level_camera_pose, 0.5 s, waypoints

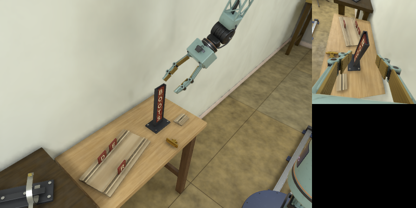R 115 692 978, -66 69 -30, -58 -21 79, 84. Base. Camera 1679, 3 65 76, 100 -4 0
R529673495434569470442479579084 B500500500

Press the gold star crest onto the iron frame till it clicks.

R539690477438562452433490574084
